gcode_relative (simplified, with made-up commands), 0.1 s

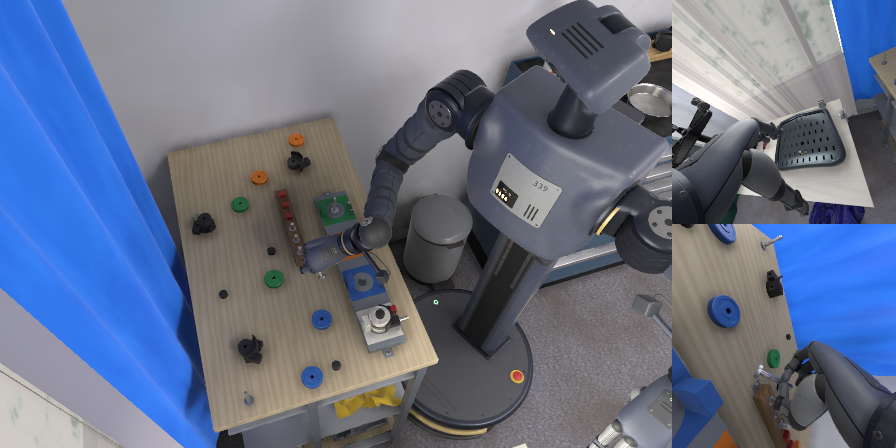R 411 -308 78, -6 -56 -82, 99 -15 3, 0, tips 18 37 106, 19 54 108, 6 45 62, -10 42 56, -22 42 51. L 380 360 399, 0 0 -100, -100 0 0, 96, tips 15 12 123, 21 -106 124, 4 -106 125, -13 -107 122, -28 -104 102. Base. Camera 809 235 1199, -38 -43 -82, -75 66 0

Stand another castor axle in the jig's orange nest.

T1 G91 G1 X-5.4 Y-0.5 Z3.4 A-2.9 B0.5 C2.8 S0.0
